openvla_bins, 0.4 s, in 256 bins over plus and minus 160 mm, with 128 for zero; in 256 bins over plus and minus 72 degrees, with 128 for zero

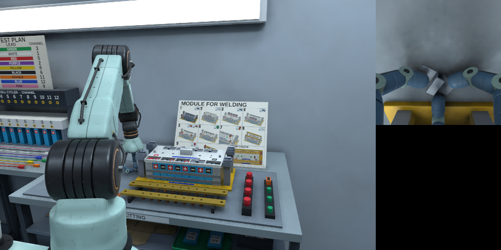R -224 196 1170, 8 97 22, 73 -21 65, 28, tips 0 -22 133, 19 11 133, -19 11 132. Base. Camera 526, -3 -96 -28

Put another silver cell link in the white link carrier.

128 128 128 128 128 128 31 128 133 128 125 125 128 131 126 128 128 128 128
